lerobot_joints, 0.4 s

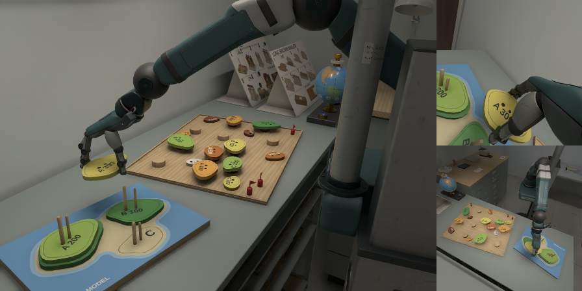R joints -98 47 77 18 8, -63 696 136, -8 1 -100, -4 100 1, 83, tips 15 -2 125, 21 97 127, 4 94 126. Torso joints 598. Base. Camera -720 201 541, 87 29 -40, 33 -94 3
{"j1.pos": -98.5, "j2.pos": 46.6, "j3.pos": 77.2, "j4.pos": 18.3, "j5.pos": 7.6, "grip.pos": 86, "thumb_x.pos": 14.9, "thumb_y.pos": -1.7, "thumb_z.pos": 125.4, "index_x.pos": 21.1, "index_y.pos": 97.5, "index_z.pos": 126.8, "middle_x.pos": 4.1, "middle_y.pos": 94.4, "middle_z.pos": 125.7, "t1.pos": 598.4, "forward.pos": 0.0, "left.pos": 0.0, "turn_left.pos": 0.0}

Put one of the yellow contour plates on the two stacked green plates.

{"j1.pos": -98.3, "j2.pos": 46.4, "j3.pos": 77.6, "j4.pos": 18.0, "j5.pos": 7.5, "grip.pos": 70, "thumb_x.pos": 15.4, "thumb_y.pos": 14.5, "thumb_z.pos": 126.7, "index_x.pos": 20.9, "index_y.pos": 87.1, "index_z.pos": 128.3, "middle_x.pos": 3.8, "middle_y.pos": 87.3, "middle_z.pos": 125.5, "t1.pos": 598.4, "forward.pos": -53.7, "left.pos": -3.6, "turn_left.pos": 8.1}
